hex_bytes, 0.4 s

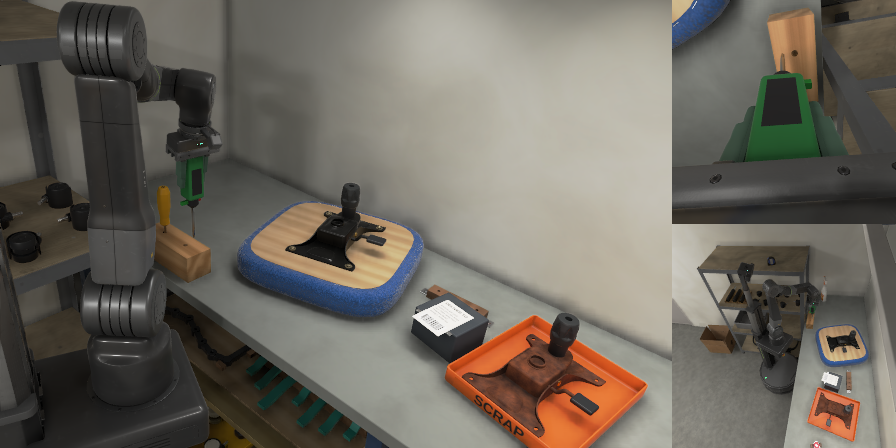R -289 536 1159, -12 99 12, -70 0 -72, 42. Base. Camera 1711, 4 47 88, 100 -9 0

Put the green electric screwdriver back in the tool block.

7D18F18827EF80C73BB62800800800
